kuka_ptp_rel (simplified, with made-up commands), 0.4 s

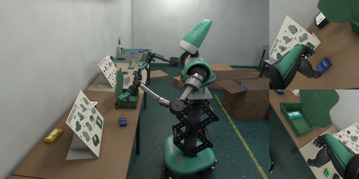R joints 47 60 -31 119 68 -84 17, 466 -226 183, -13 -6 -99, 89 44 -14, 60, tips 15 9 124, 21 85 125, 4 84 125, -12 85 122, -28 87 109. L joints 39 41 -23 101 22 -86 26, 574 326 118, -2 21 -98, -99 -14 -1, 73, tips 15 -2 124, 21 -91 126, 4 -91 125, -13 -92 121, -27 -90 109. Torso joints 258. Base. Camera 319 1517 824, 13 -90 -41, -99 -14 0

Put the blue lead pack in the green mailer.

R: PTP_REL {A1 -0.01, A2 0.02, A3 0.01, A4 0.05, A5 0.00, A6 -0.01, A7 0.03}
L: PTP_REL {A1 0.52, A2 -0.59, A3 0.80, A4 -2.29, A5 -2.75, A6 -2.05, A7 4.49}
L: GRIP(73.5)
